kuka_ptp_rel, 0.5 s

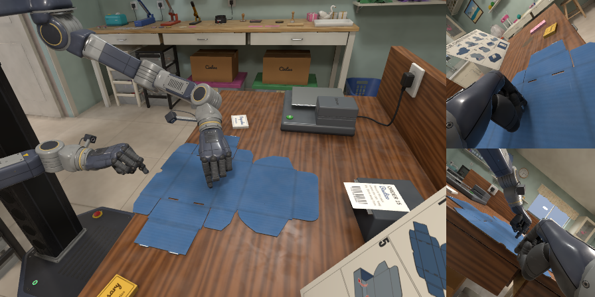R joints 82 27 -140 108 -67 -49 89, 446 -31 23, 71 16 -69, 67 15 73, 0, tips 21 44 81, 17 47 124, 6 43 74, -10 40 66, -22 39 59. L joints 12 60 -62 45 92 -49 -56, 640 -28 14, 12 -26 -96, -39 87 -29, 0, tips 21 -44 80, 18 -45 123, 6 -44 74, -10 -40 66, -22 -39 59. Torso joints 480. Base. Camera 832 -502 448, -26 80 -54, 96 28 -4

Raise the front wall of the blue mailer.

R: PTP_REL {A1 -4.85, A2 0.89, A3 0.77, A4 -7.33, A5 -9.46, A6 -1.88, A7 12.86}
L: PTP_REL {A1 -0.09, A2 -0.05, A3 0.04, A4 -0.18, A5 0.06, A6 0.05, A7 -0.17}
L: SET_index({index_x -1.0, index_y -4.4, index_z 1.1})
SET_torso({t1 0.8})
